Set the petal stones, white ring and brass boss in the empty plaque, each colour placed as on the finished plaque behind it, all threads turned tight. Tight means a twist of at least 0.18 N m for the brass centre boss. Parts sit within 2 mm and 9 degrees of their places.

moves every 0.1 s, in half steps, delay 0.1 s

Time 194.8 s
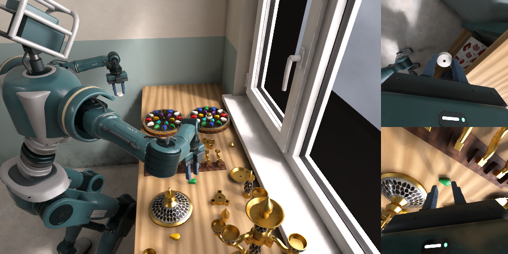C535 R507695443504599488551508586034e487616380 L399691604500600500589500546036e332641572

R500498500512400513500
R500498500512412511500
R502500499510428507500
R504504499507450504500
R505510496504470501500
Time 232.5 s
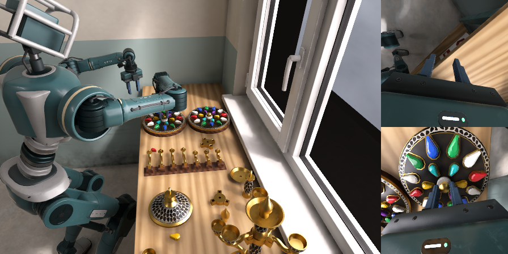C535 R469692546499600501400499498025e491625474 L423683595500600500576500565043e352638572

R500500500500586500500e501494498
R500500500501602498500
R500500500501608498500
R500500500499610498500
R502500499500610500500
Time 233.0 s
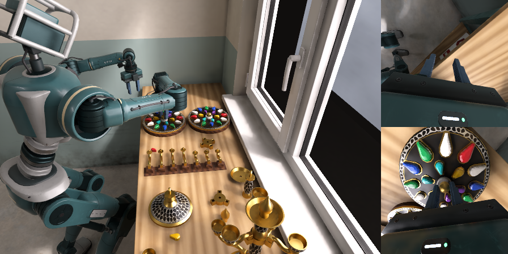C535 R469692546501600501434500575025e491625474 L423683595500600500576500565043e352638572

R502500499499612498500
R502500499499612498500
R502500499501610498500
R501500498501610498500
R501500498501612498500
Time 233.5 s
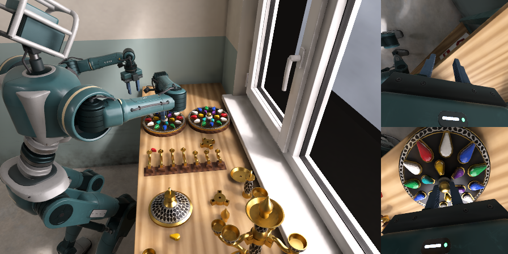C535 R469693546502600500533500594025e490627475 L423683595500600500576500565043e352638572

R501500498499610498500
R501500498499610498500
R501500498499610498500
R499500498499610498500
R499500498501612498500
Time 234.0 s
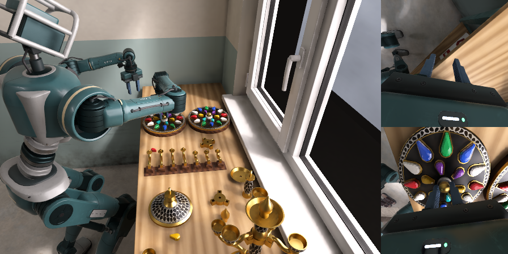C535 R469693546500600498598500519025e490628475 L423683595500600500576500565043e352638572

R499500498501612498500
R499500498499610498500e501498498
R499500498499610498500
R499500498499612498500
R499500498499610498500
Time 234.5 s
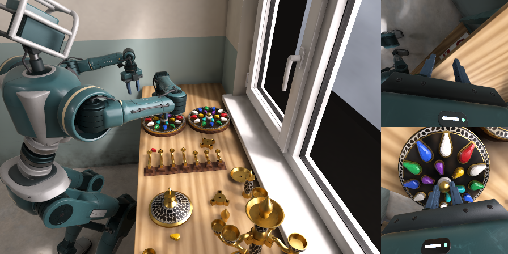C535 R469693546499600499565500424025e490629474 L423683595500600500576500565043e352638572

R499500498499610498500
R499500498500612500500
R499500498500610500500
R499500498500610500500
R499500498499610498500
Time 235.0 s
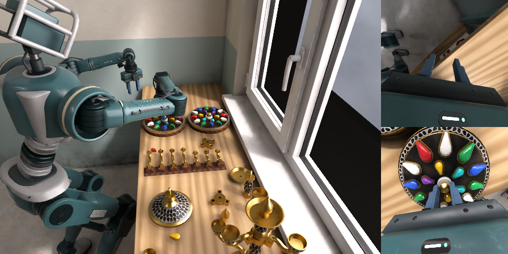C535 R469693546498600500467500406025e490631473 L423683595500600500576500565043e352638572

R499500498499604498500
R499500498500564500500
R499500498500522500500
hold
hold
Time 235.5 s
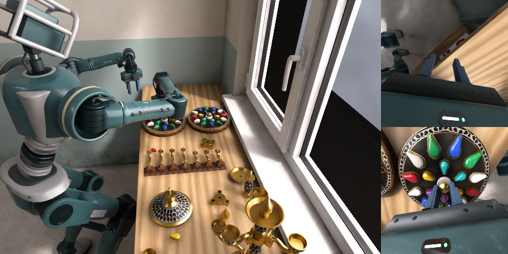C535 R469693546499600501419499441025e490633473 L423683595500600500576500565043e352638572

R499500498500500500510
R499500498500500500506
hold
hold
R501500502500476500500
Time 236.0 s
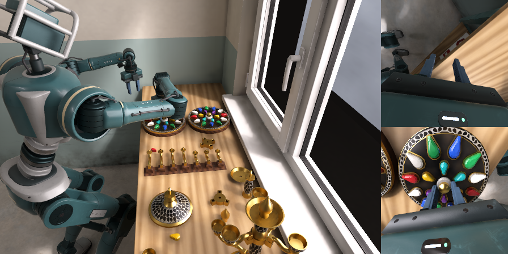C535 R469693546498600501419499441031e490633473 L423683595500600500576500565043e352638572

R501500502500434500500
R500500500498406501500
R498500499498398501500
R500500500501394502500
R500500500501396502500
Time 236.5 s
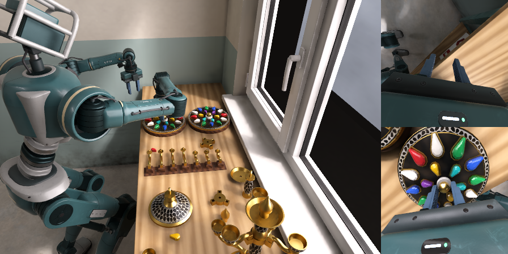C535 R469693546498600499488499401031e490631474 L423683595500600500576500565043e352638572

R500500500500396500500
R500500500500394500500
R500500500499394502500
R500500500499396502500
R500500500500396500500
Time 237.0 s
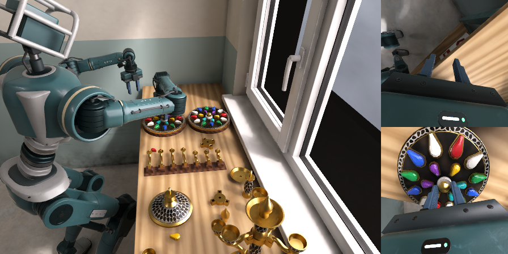C535 R469693546499600498576499435031e490630475 L423683595500600500576500565043e352638572

R502500499500396500500
R502500499501416502500
R500500500501452502500
R500500500500478500491
hold
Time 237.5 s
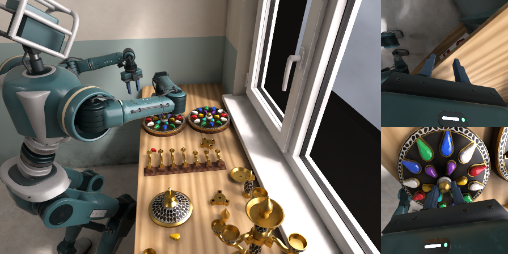C535 R469693546500600498600500493029e490629475 L423683595500600500576500565043e352638572

hold
hold
R500500500500514500500
R500500500500538500496
R500500500500562500500
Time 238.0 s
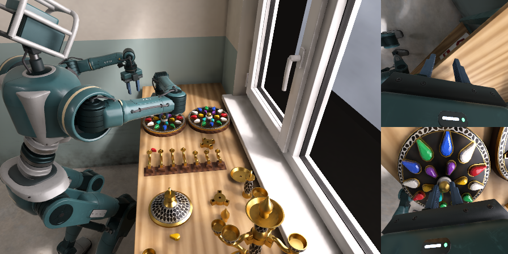C535 R469693546500600498598500480025e490629475 L423683595500600500576500565043e352638572

R500500500499580498500
R500500500499588498500
R500500500501590498500e503498495
R502500499501586498500
R502500499499578498500
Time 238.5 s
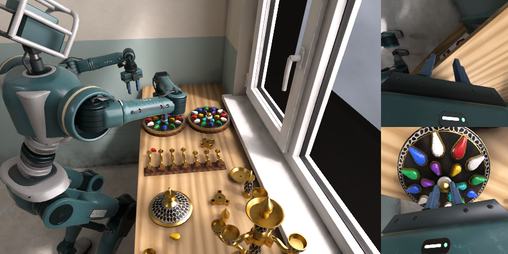C535 R469693546499600499554500416025e490630474 L423683595500600500576500565043e352638572

R502500499499566498500
R502500499499554498500
R502500499500544500500
R502500499500538500500
R502500499499532498500
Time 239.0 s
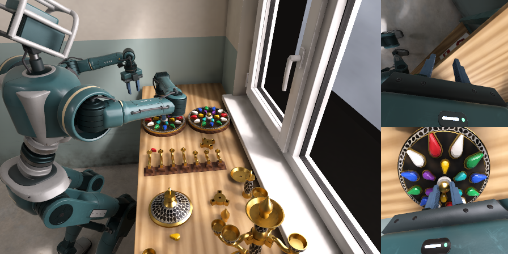C535 R469693546498600500507500400025e490631474 L423683595500600500576500565043e352638572

R502500499499528498500
R501500498500526500500
R499500498498526501500
R499500498498520501500
R500500500500496500500
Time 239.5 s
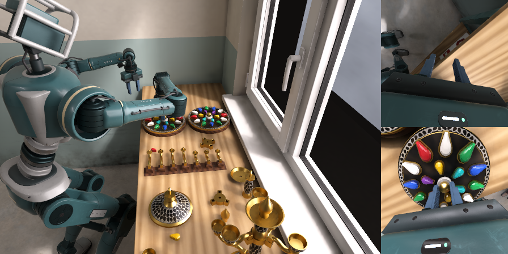C535 R469693546498600500484500401025e490631473 L423683595500600500576500565043e352638572

hold
hold
hold
hold
R500500500500514500500
R500500500500534500500
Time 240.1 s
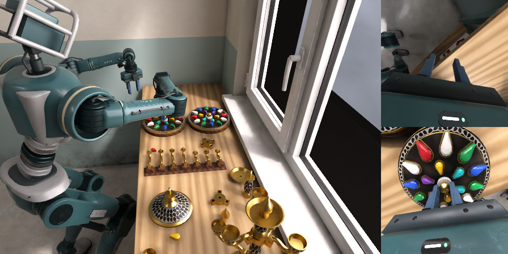C535 R469693546498600500484500401025e490631473 L423683595500600500576500565043e352638572

R500500500500548500500
R500500500500556500500
R500500500500558500505
R500500500500554500500
R500500500499542498500
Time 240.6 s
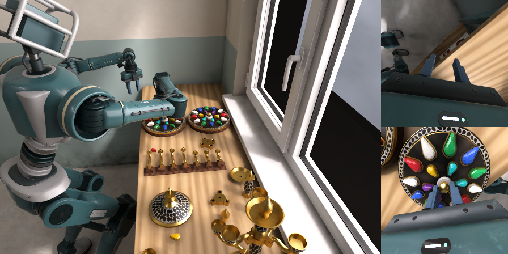C535 R469693546498600501440500420026e490632473 L423683595500600500576500565043e352638572

R498500501500532500500
R498500501500524500500
R500500500500518500500
hold
hold
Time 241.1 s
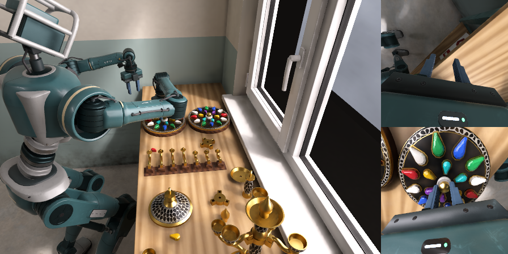C535 R469693546499600502425500434026e490633473 L423683595500600500576500565043e352638572

R500500500500502500510
R500500500500502500506
R500500500500500500500
hold
R500498500
R500490500
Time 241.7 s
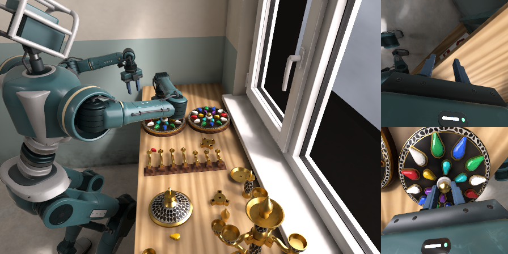C535 R469693546499600502425500434031e490633473 L423683595500600500576500565043e352638572

R500476500500500500540
R500456500500500500540
R500438500500500500540
R500426500500500500540
R500422500500500500534
